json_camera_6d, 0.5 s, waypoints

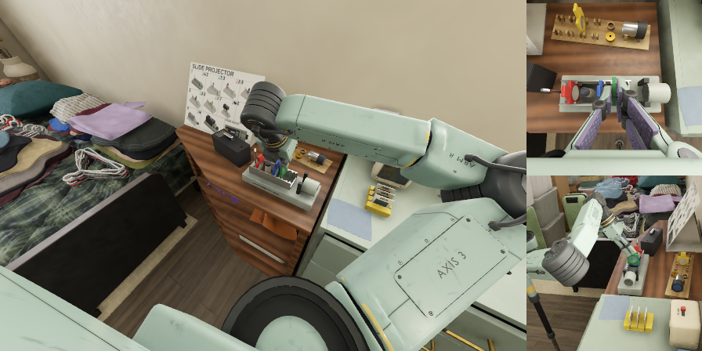R 65 -49 541, 26 28 92, 85 38 -36, 6. Camera 1321, 0 -69 -72
{"arm": {"position": [0.065, -0.049, 0.541], "rotation": [0.448, -0.884, 0.138, 0.854, 0.377, -0.358], "gripper": 0.006}}

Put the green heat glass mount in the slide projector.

{"arm": {"position": [0.065, -0.028, 0.563], "rotation": [0.448, -0.883, 0.139, 0.855, 0.377, -0.358], "gripper": 0.000}}
